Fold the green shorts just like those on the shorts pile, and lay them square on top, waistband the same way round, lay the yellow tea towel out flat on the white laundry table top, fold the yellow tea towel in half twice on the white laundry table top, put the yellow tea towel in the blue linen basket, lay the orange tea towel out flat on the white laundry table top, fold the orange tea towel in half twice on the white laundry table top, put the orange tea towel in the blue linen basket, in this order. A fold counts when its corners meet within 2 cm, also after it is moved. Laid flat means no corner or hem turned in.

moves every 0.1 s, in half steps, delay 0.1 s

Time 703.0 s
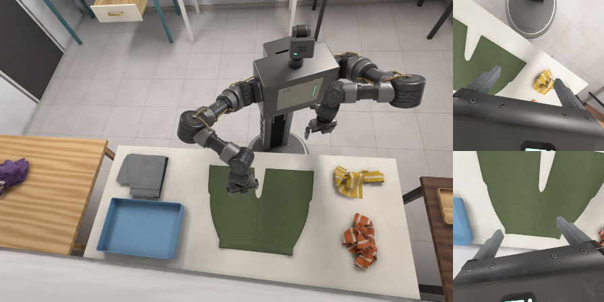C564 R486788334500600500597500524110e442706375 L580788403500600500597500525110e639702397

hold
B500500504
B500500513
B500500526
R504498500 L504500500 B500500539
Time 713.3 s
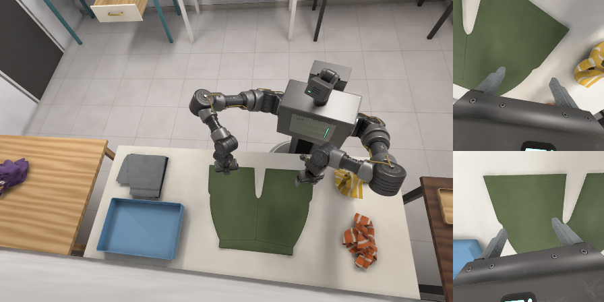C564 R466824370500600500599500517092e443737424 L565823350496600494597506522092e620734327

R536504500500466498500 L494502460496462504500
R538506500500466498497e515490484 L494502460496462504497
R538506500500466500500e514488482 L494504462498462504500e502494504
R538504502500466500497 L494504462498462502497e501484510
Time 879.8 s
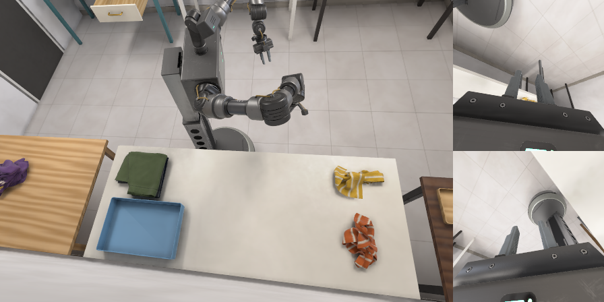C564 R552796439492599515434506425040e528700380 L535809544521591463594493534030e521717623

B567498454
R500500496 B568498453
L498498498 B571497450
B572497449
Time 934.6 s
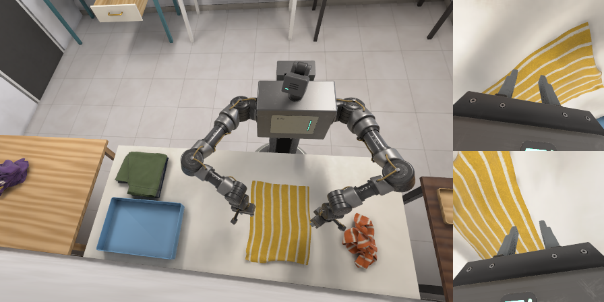C564 R488840322511599492403513523044e431754358 L573840311486599496415486449044e635744332

R524500580508494503500 L496500579501536494500
R522500578508494503500 L494500579503536494500e484484502
R522500578508494503500e514478495 L494500581503536494500e480480502
R524504582509494505500e523466490 L494506585503534494500
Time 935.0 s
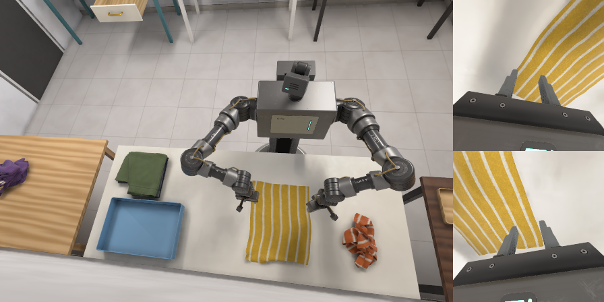C564 R493840339509600498402509519044e432752358 L572840327490600500404491473044e632740332

R525512586509494505500e531480485 L497512589503532494500
R525524586509494505500 L497524587503530494500
R524532584507494505500 L497532587505530493500
R524540580507494505500 L494540585505528493500
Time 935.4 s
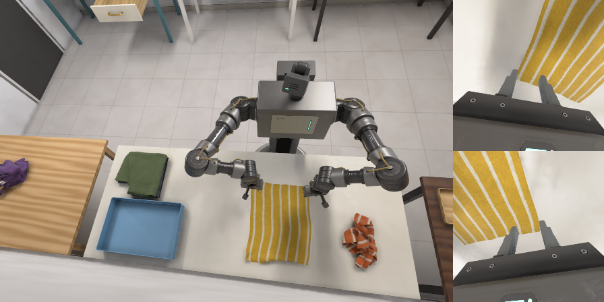C564 R498845357505600503401504515044e439752353 L571845346495600504400496495044e625742331

R522542576507494505500 L496542581503526494500
R518536562507496505500 L499536566503522494500
R513526547504496504500 L499526548504516496500
R509512525502498502500 L498514524
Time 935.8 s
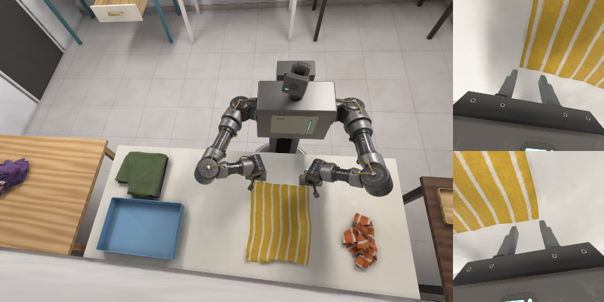C564 R502852370501600507401500512044e449759348 L571852360500600507401500512044e614749329

R503504508 L499504508500502500500
hold
hold
hold
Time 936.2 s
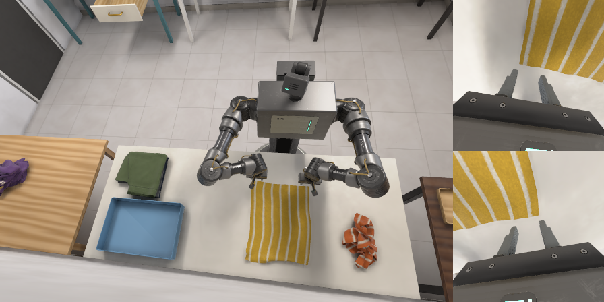C564 R503853371501600507401500512044e450760347 L571853361501600507401500512044e613749329

hold
R500504502508500499500 L500506500508500499500
R500512502516500498500 L500514500516500498500
R500524502524500498500 L498524502524500498500e518526494
R500534504530500495500 L498534504530500497500
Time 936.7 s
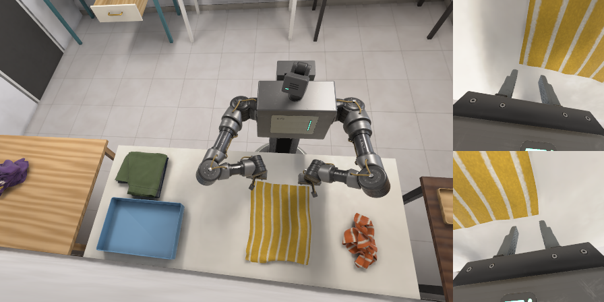C564 R503854371501599514401500512044e447763348 L571855361501599514401500512044e616753328

R501542506530500495500 L498542504530500495500
R499544508524500496500 L501546506524500496500
R499538506514500499500 L501538506514500499500
R501530506 L503530506
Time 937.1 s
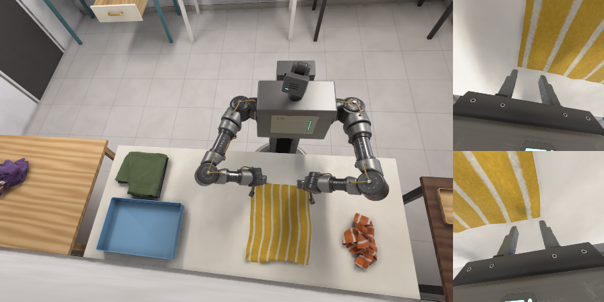C564 R502863372504594533401500512044e445772349 L570863362504594533401500513044e616762327

R502516504 L500516504
hold
hold
hold
